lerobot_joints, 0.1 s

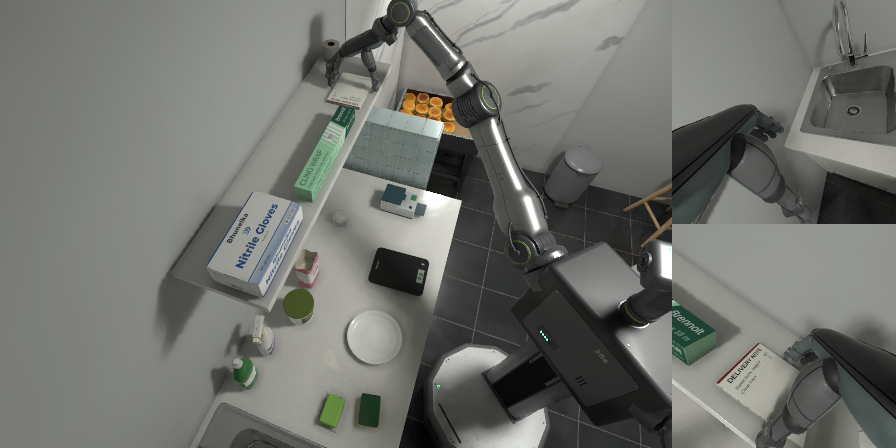R joints 21 121 38 109 -90 -6, 346 -886 681, 11 11 -99, 81 -59 3, 114, tips 18 -15 146, 25 122 149, 5 126 148, -15 128 144, -33 124 122. L joints 52 23 103 21 -115 19, 729 265 318, 0 0 -100, -100 0 0, 114, tips 18 13 147, 25 -124 148, 5 -124 149, -15 -125 145, -33 -123 122. Torso joints 864. Camera 796 25 1421, -22 -52 -83, -91 41 -1
{"right_j1.pos": 20.6, "right_j2.pos": 120.7, "right_j3.pos": 37.9, "right_j4.pos": 108.8, "right_j5.pos": -90.0, "right_j6.pos": -6.4, "right_grip.pos": 100, "right_thumb_x.pos": 18.1, "right_thumb_y.pos": -15.4, "right_thumb_z.pos": 145.7, "right_index_x.pos": 24.9, "right_index_y.pos": 122.2, "right_index_z.pos": 149.0, "right_middle_x.pos": 4.8, "right_middle_y.pos": 126.4, "right_middle_z.pos": 148.3, "right_ring_x.pos": -14.6, "right_ring_y.pos": 127.8, "right_ring_z.pos": 143.8, "right_little_x.pos": -33.4, "right_little_y.pos": 124.2, "right_little_z.pos": 121.7, "left_j1.pos": 52.4, "left_j2.pos": 22.6, "left_j3.pos": 102.6, "left_j4.pos": 21.0, "left_j5.pos": -115.5, "left_j6.pos": 18.6, "left_grip.pos": 100, "left_thumb_x.pos": 17.9, "left_thumb_y.pos": 12.6, "left_thumb_z.pos": 147.0, "left_index_x.pos": 25.1, "left_index_y.pos": -124.1, "left_index_z.pos": 148.4, "left_middle_x.pos": 4.8, "left_middle_y.pos": -124.5, "left_middle_z.pos": 149.1, "left_ring_x.pos": -14.9, "left_ring_y.pos": -125.3, "left_ring_z.pos": 144.6, "left_little_x.pos": -33.4, "left_little_y.pos": -122.9, "left_little_z.pos": 122.4, "t1.pos": 863.8}

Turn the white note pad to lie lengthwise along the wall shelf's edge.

{"right_j1.pos": 28.2, "right_j2.pos": 120.8, "right_j3.pos": 41.0, "right_j4.pos": 103.3, "right_j5.pos": -93.3, "right_j6.pos": -4.0, "right_grip.pos": 100, "right_thumb_x.pos": 18.1, "right_thumb_y.pos": -15.3, "right_thumb_z.pos": 145.7, "right_index_x.pos": 25.2, "right_index_y.pos": 126.1, "right_index_z.pos": 147.4, "right_middle_x.pos": 4.8, "right_middle_y.pos": 126.6, "right_middle_z.pos": 148.2, "right_ring_x.pos": -14.6, "right_ring_y.pos": 128.0, "right_ring_z.pos": 143.7, "right_little_x.pos": -33.7, "right_little_y.pos": 125.5, "right_little_z.pos": 121.2, "left_j1.pos": 52.4, "left_j2.pos": 22.7, "left_j3.pos": 102.7, "left_j4.pos": 21.1, "left_j5.pos": -115.5, "left_j6.pos": 18.6, "left_grip.pos": 100, "left_thumb_x.pos": 17.9, "left_thumb_y.pos": 12.6, "left_thumb_z.pos": 147.0, "left_index_x.pos": 25.1, "left_index_y.pos": -124.1, "left_index_z.pos": 148.4, "left_middle_x.pos": 4.8, "left_middle_y.pos": -124.5, "left_middle_z.pos": 149.1, "left_ring_x.pos": -14.9, "left_ring_y.pos": -125.3, "left_ring_z.pos": 144.6, "left_little_x.pos": -33.4, "left_little_y.pos": -122.9, "left_little_z.pos": 122.4, "t1.pos": 863.8}
